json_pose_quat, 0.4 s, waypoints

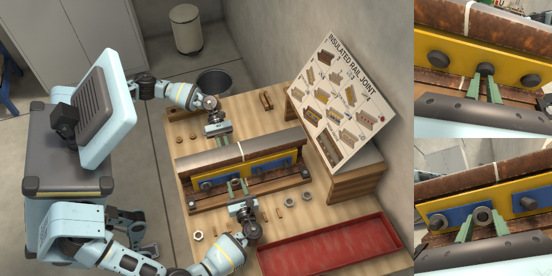R 578 -80 99, 0 100 1, 100 0 0, 40. L 578 75 97, 1 -90 -43, -100 -2 2, 16. Base. Camera 456 -765 1316, 4 61 -79, 97 -22 -12
{"right": {"position": [0.578, -0.080, 0.099], "rotation": [0.502, -0.500, -0.498, -0.501], "gripper": 0.040}, "left": {"position": [0.578, 0.075, 0.097], "rotation": [0.380, 0.605, -0.589, 0.378], "gripper": 0.016}, "base": [0.000, 0.000, 0.000]}

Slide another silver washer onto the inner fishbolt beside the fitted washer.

{"right": {"position": [0.577, -0.063, 0.099], "rotation": [0.502, -0.499, -0.497, -0.501], "gripper": 0.029}, "left": {"position": [0.577, 0.071, 0.098], "rotation": [0.381, 0.604, -0.588, 0.378]}}
